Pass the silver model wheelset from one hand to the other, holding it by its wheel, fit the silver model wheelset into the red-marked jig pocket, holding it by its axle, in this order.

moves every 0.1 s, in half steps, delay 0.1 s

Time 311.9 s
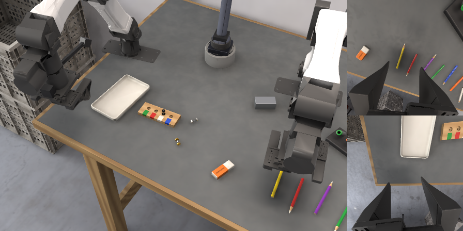C548 R428701454501600502593499465075 L566704401500600502593501464075

hold
L488500511499502499500
L467502526497506497495
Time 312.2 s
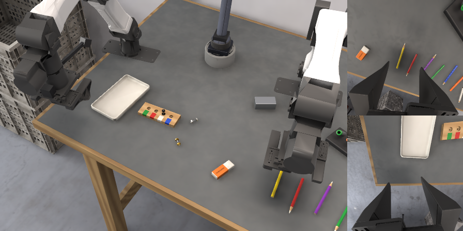C548 R428701454501600502593499465075 L564704402500600501593501463070

L443504545497512497500
L424502559495516497491
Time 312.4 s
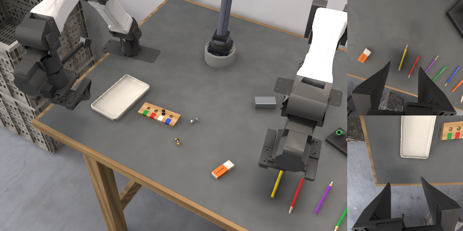C548 R428701454501600502594499465075 L560705406501600502592500460070

L414508568495518497500
L415516570498520494488
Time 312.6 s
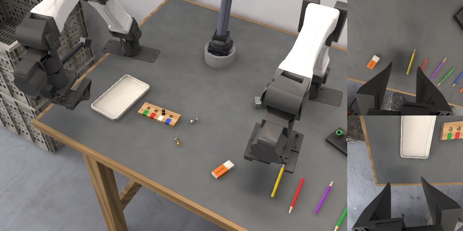C548 R428701454501600502593499465075 L551706412502600500589498455061

L414516568498520494500
L411510563495522494488
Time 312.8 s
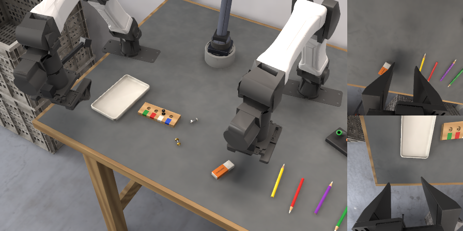C548 R428701454501600502593499464075 L542707419503600499586497449049

L408516565495524494500
L409522567496526493490
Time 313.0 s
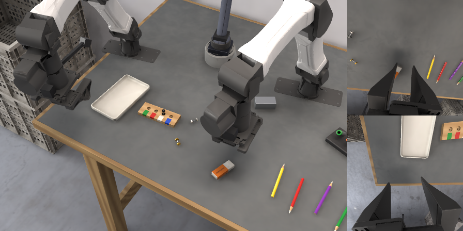C548 R428701454501600502593499465075 L531709427505600497580494440028

L412524567496528493500
L411520565495530491500
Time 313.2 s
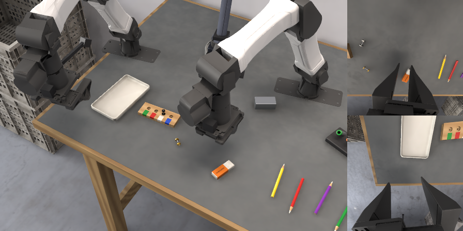C548 R428701454501600502593499465075 L525710432507600496575492435027

L414522563495534491500
L423526560494540490500
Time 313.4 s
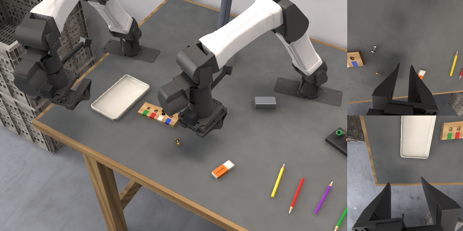C548 R428701454501600502593499465075 L516712438508599493567489427027

L440526550494538490500
L458524537495534491500
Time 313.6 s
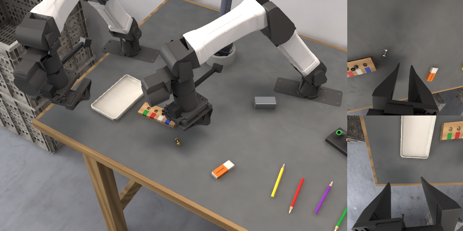C548 R428701454501600502593499464075 L509714444510599490557486419027

L473522524498522494500
L476524516497510497500
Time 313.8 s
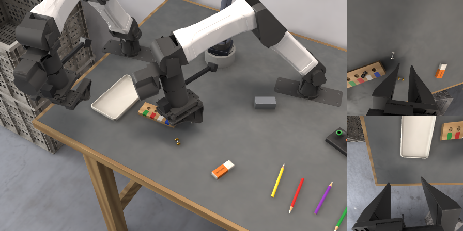C548 R428701454501600502593499464075 L506717447511599488549484414027

L483522507
L490514501
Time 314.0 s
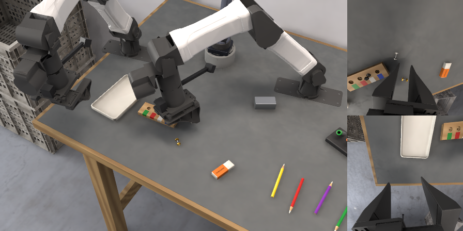C548 R428701454501600502593499465075 L505718447511599488549484414027

hold
hold
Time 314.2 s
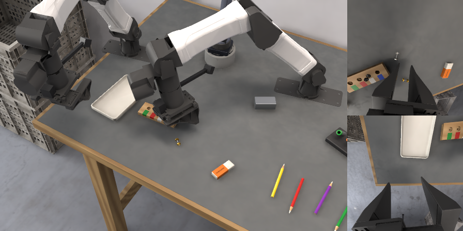C548 R428701454501600502593499465075 L505718447511599488549484414027

L496506501
L493508504
L491514511500502500494
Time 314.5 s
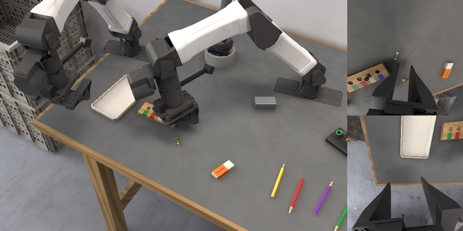C548 R428701454501600502593499465075 L505718447511599488549484414027

L492522518501504499500
L496532522502506496500
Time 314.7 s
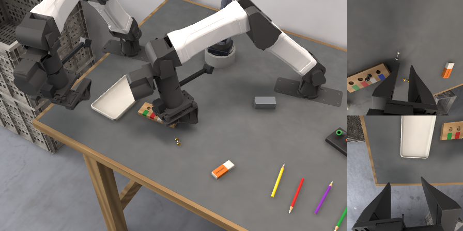C548 R428701454501600502593499465075 L503719448510599488548484414021

L500538521503506495500
L499538517502506496500
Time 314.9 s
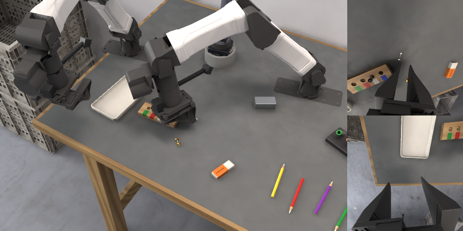C548 R428701454501600502593499465075 L503721450510599488547484413021

L499534511
L499530508
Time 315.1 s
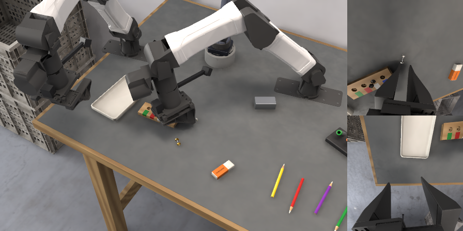C548 R428701454501600502593499464075 L503724451510599488546484412021

L502524506503502497500
L503522503
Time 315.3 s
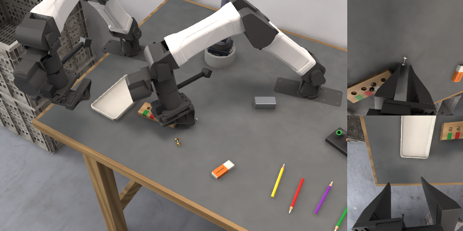C548 R428701454501600502593499465075 L502725451510599488545485412021

hold
L502516506
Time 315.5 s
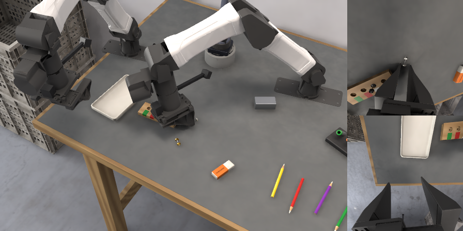C548 R428701454501600502593499465075 L502726452510599488545485412021

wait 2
L503508500501500499495
L501502499500500500500
L499500501
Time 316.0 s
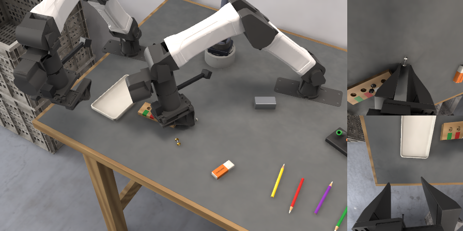C548 R428701454501600502593499465075 L502725451510599488545485412016

L500500500500500500496
hold
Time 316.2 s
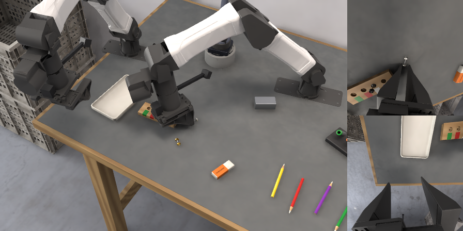C548 R428701454501600502593499465075 L503725451510599488545485412012

L499500501500500500497
hold
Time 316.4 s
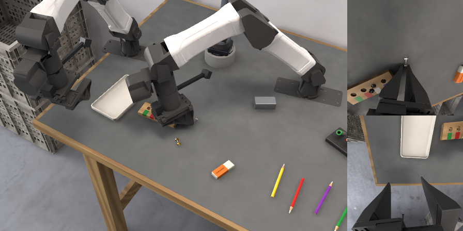C548 R428701454501600502593499465075 L502725451510599488545485412010

L499500499500500500497
hold
